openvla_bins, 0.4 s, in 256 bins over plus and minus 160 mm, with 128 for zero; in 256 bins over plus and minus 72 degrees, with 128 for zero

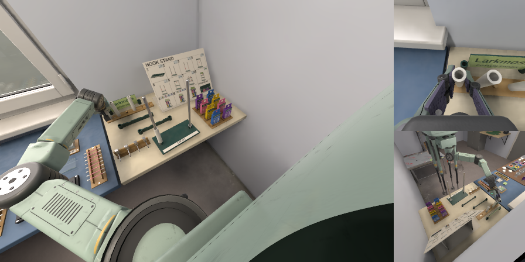R -538 -120 769, -41 5 91, 80 -47 38, 20. Base. Camera 595, 0 -63 -77

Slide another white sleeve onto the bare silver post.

129 117 110 128 128 128 33 128 128 128
